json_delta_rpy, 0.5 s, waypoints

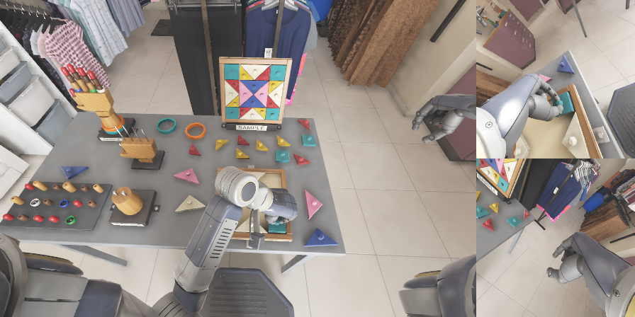R 481 -460 222, 0 0 -100, 99 17 0, 14, tips 15 26 125, 16 67 126, 6 44 74, -10 40 66, -21 40 59. L 299 -103 39, 0 1 -100, -14 99 0, 2, tips 15 -36 125, 16 -59 126, 7 -45 63, -10 -43 56, -22 -42 51. Base. Head 2 55. Camera 104 0 617, 57 2 -82, 3 -100 0

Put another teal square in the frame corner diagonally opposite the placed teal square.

{"right": {"position": {"x": -0.1, "y": -0.1, "z": -0.1}, "thumb": {"thumb_x": 0.0, "thumb_y": -0.4, "thumb_z": 0.1}, "index": {"index_x": -0.2, "index_y": -0.8, "index_z": 0.0}, "middle": {"middle_x": 0.0, "middle_y": 0.1, "middle_z": 0.2}, "ring": {"ring_x": -0.1, "ring_y": 0.0, "ring_z": -0.5}, "little": {"little_x": 0.3, "little_y": 0.0, "little_z": 0.0}}, "left": {"position": {"x": -3.7, "y": -1.9, "z": -4.4}, "grip": 0.00, "thumb": {"thumb_x": 0.0, "thumb_y": 1.2, "thumb_z": 0.0}, "index": {"index_x": -0.1, "index_y": -0.9, "index_z": 0.0}, "middle": {"middle_x": 0.0, "middle_y": -0.1, "middle_z": 0.0}, "ring": {"ring_x": -0.1, "ring_y": -0.3, "ring_z": -0.2}, "little": {"little_x": 0.4, "little_y": 0.0, "little_z": 0.0}}, "base": {"forward": 0.0, "left": 0.1, "turn_left": 0.0}}
